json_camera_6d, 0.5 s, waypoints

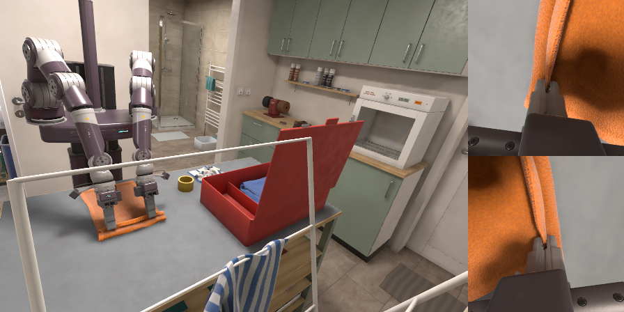R -428 242 824, 15 99 4, 61 -6 -79, 4. L -318 222 913, 15 99 5, -61 5 79, 4. Base. Camera 1462, 13 -92 -38
{"right": {"position": [-0.428, 0.242, 0.824], "rotation": [0.782, -0.139, 0.608, 0.606, -0.061, -0.793], "gripper": 0.004}, "left": {"position": [-0.318, 0.222, 0.913], "rotation": [-0.778, 0.144, -0.612, -0.611, 0.055, 0.790], "gripper": 0.004}, "base": [0.000, 0.000, 0.000]}

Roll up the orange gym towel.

{"right": {"position": [-0.428, 0.243, 0.825], "rotation": [0.782, -0.138, 0.608, 0.605, -0.066, -0.793], "gripper": 0.000}, "left": {"position": [-0.319, 0.224, 0.915], "rotation": [-0.778, 0.145, -0.611, -0.610, 0.056, 0.791], "gripper": 0.000}, "base": [0.000, 0.000, 0.000]}
